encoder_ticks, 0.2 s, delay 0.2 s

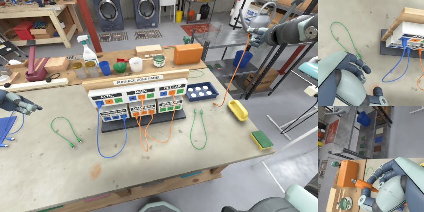R joints 146 55 42 73 42 -6 59, 661 -461 465, 90 41 -12, 23 -71 -67, 3, tips 15 27 91, 16 47 92, 5 38 53, -9 35 48. L joints 151 15 -44 87 -68 -51 69, 461 329 352, -20 -80 -57, -58 -38 72, 19, tips 14 -17 90, 14 -62 91, 5 -36 63, -8 -34 56. Torso joints 832. Base. Head -8 49. Camera 132 -12 683, 65 -10 -75, -15 -99 0
3709,2676,2524,2876,2522,1979,2720,3,15,27,91,16,47,92,5,38,53,-9,35,48,3765,2218,1547,3035,1278,1464,2833,19,14,-17,90,14,-62,91,5,-36,63,-8,-34,56,832,0,0,2048,1952,2602

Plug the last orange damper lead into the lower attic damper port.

3730,2643,2574,2755,2506,1905,2772,0,15,31,89,16,43,90,5,38,53,-9,36,47,3765,2218,1547,3034,1278,1464,2833,19,14,-17,90,14,-62,91,5,-36,63,-8,-34,56,832,0,0,2048,1952,2602
